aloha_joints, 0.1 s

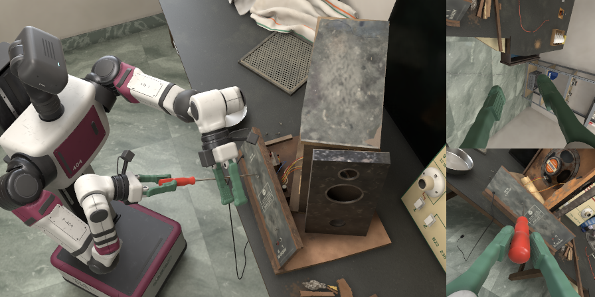R joints 42 7 139 -134 109 164, 392 1 206, 58 69 -44, 82 -46 35, 21. L joints 93 14 51 -138 91 96, 617 -40 358, 54 -54 -64, 67 -19 72, 48. Torso joints 591. Camera 933 -522 1349, -33 48 -81, 88 46 -8
[1.615, 0.242, 0.890, -2.402, 1.591, 1.683, 0.48, 0.725, 0.118, 2.430, -2.344, 1.904, 2.855, 0.21, 0.591]

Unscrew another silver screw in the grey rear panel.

[1.615, 0.242, 0.891, -2.402, 1.591, 1.684, 0.48, 0.716, 0.109, 2.427, -2.350, 1.896, 3.005, 0.00, 0.591]
